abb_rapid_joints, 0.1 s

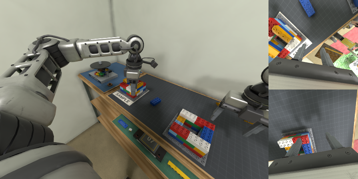R joints 124 29 -126 100 -65 68 66, 458 -138 112, 6 0 -100, -16 -99 -1, 80. L joints 107 56 -97 107 -79 94 -15, 420 248 135, -1 0 -100, -91 -41 1, 48. Torso joints 317. Base. Camera 113 48 405, 67 44 -59, 55 -84 0
T_ROB_R: MoveAbsJ [124.2,29.3,-126.3,99.8,-65.1,67.9,66.2], vmax, fine, tool0;
T_ROB_R: g_MoveTo 80.4;
T_ROB_L: MoveAbsJ [107.0,56.1,-97.4,107.2,-78.7,94.0,-15.0], vmax, fine, tool0;
T_ROB_L: g_MoveTo 48.4;
Set_torso [317.1];
Set_base [0.0,0.0,0.0];

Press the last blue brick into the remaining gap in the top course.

T_ROB_R: MoveAbsJ [120.2,32.3,-126.1,92.3,-68.7,68.9,57.8], vmax, fine, tool0;
T_ROB_L: MoveAbsJ [103.5,46.7,-99.3,99.1,-80.9,89.0,3.7], vmax, fine, tool0;
Set_base [-0.1,0.0,0.0];
